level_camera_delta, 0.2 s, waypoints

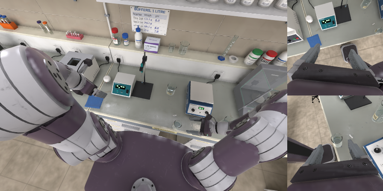R 298 750 243, -71 64 30, 39 0 92, 80. L -234 487 340, 18 92 36, 79 8 -61, 94. Camera 885, 0 85 53, 100 0 0

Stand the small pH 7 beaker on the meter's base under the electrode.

R483528508500500500501 L500500500
